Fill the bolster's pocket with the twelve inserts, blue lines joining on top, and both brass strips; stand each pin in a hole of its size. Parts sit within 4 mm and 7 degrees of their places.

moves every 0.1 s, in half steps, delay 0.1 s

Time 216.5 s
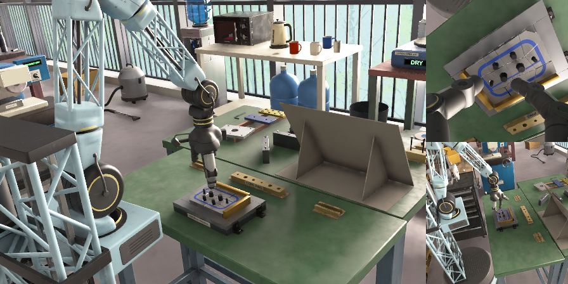C522 R483652557500600502482498598044t500466676i530623658m500533678r470625657e425498504

R484456498
R490472498498500501500
R496488500
R498498501498500501500
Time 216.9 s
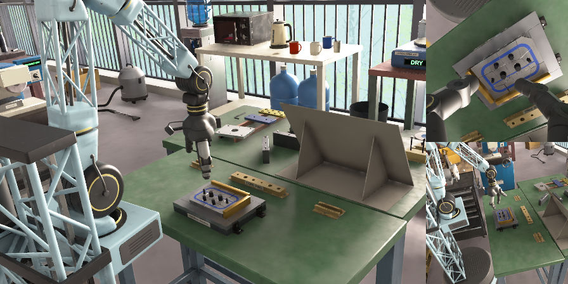C522 R480645557500600501482499598050t500462676i530623658m500535678r470624657e420497498

hold
hold
hold
hold
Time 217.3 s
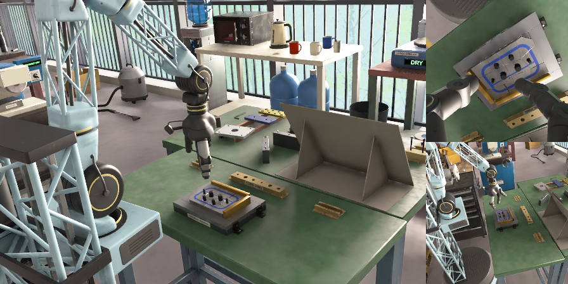C522 R480646557500600500482500598050t500462676i530623658m500535678r470624658e420497499

hold
hold
hold
hold
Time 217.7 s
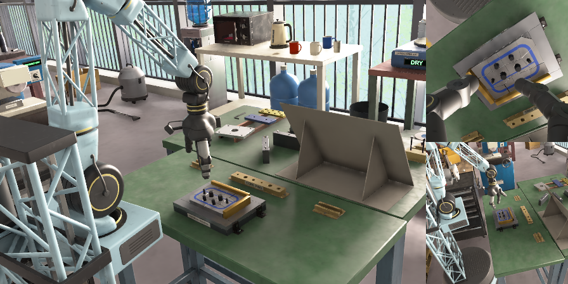C522 R480646557500600500482500598050t500462676i530623658m500535678r470624658e420497499

hold
hold
hold
hold
